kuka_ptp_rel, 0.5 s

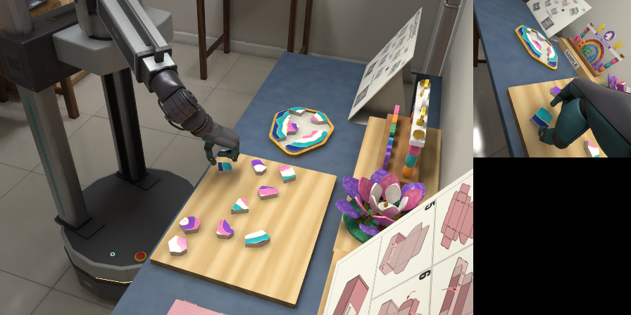R joints 25 73 33 39 -66 -87, 557 -114 859, 0 0 -100, 67 74 0, 24, tips 15 18 122, 15 77 123, 6 36 87, -8 31 78, -18 32 70. Torso joints 709. Base. Camera 1160 -957 1682, -44 65 -62, 83 56 0

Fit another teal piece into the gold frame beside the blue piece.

PTP_REL {A1 0.09, A2 -0.80, A3 2.3, A4 0.23, A5 0.56, A6 -0.63}
GRIP(24.1)
